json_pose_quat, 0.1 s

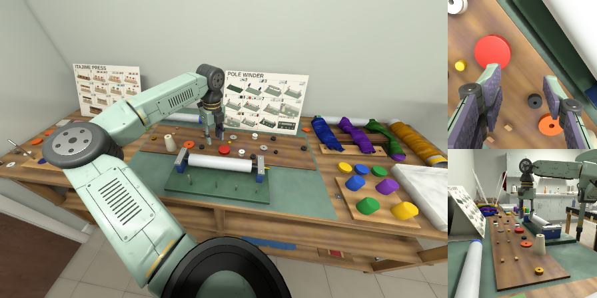R 720 59 114, 0 -1 -100, -69 72 -1, 44. Base. Head 2 45. Camera 237 3 530, 71 2 -71, 3 -100 0
{"arm": {"position": [0.720, 0.059, 0.114], "rotation": [0.001, 0.372, -0.928, 0.004], "gripper": 0.044}, "base": [0.000, 0.000, 0.000], "head": [0.032, 0.785]}

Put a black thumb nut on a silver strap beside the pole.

{"arm": {"position": [0.745, 0.099, 0.106], "rotation": [-0.001, 0.467, -0.884, 0.000]}}
